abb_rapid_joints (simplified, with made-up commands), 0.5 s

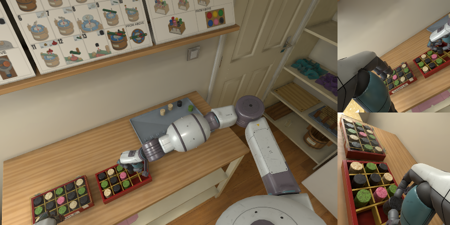R joints 138 22 -105 110 66 -49 56, 683 168 70, 3 3 -100, 71 71 5, 15, tips 24 33 133, 26 82 136, 9 55 80. L joints 98 115 -28 133 107 -76 30, 425 450 331, 0 -1 -100, -100 -1 0, 119, tips 21 14 152, 30 -130 154, 6 -130 154. Torso joints 328. Base. Camera 199 222 1024, 58 -32 -75, -47 -88 1
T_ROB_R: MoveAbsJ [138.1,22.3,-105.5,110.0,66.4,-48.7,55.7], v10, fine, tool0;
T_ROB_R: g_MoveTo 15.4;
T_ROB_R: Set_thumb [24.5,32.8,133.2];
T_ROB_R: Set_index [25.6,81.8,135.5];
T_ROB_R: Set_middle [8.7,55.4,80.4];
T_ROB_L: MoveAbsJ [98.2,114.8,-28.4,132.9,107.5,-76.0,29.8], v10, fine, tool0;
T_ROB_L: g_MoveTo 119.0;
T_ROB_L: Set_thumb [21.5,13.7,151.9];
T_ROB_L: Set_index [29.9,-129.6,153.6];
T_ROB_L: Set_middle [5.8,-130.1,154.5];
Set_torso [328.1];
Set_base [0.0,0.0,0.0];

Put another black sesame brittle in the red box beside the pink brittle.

T_ROB_R: MoveAbsJ [135.6,22.5,-106.1,110.1,62.9,-48.3,56.9], v60, fine, tool0;
T_ROB_R: g_MoveTo 0.1;
T_ROB_R: Set_thumb [24.7,34.4,132.2];
T_ROB_R: Set_index [26.1,76.9,133.7];
T_ROB_R: Set_middle [8.7,55.0,81.0];
T_ROB_L: MoveAbsJ [98.3,114.8,-28.4,132.9,107.5,-75.9,29.8], v10, fine, tool0;
Set_base [0.1,0.1,0.0];
